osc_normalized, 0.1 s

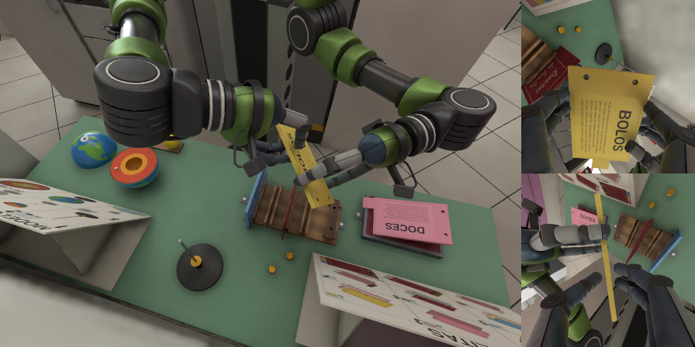R 419 332 312, -42 38 -82, 46 -69 -56, 16, tips 0 -17 145, 12 16 147, -12 16 147. L 424 391 263, 44 -66 -61, 64 -25 73, 98, tips 0 57 145, 12 -57 146, -12 -58 146. Base. Camera 684 419 653, -49 -26 -83, -45 89 -1

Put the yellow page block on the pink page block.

[0.027, -0.015, 0.031, 0.000, 0.000, 0.000, 0.74, 0.000, 0.000, 0.000, 0.000, 0.000, 0.000, 0.000, 0.000, 0.000, 0.000, 0.000, 0.000, 0.000, 0.000, 0.000, -0.31, 0.000, 0.000, 0.000, 0.000, 0.000, 0.000, 0.000, 0.000, 0.000, 0.000, 0.000, 0.000]
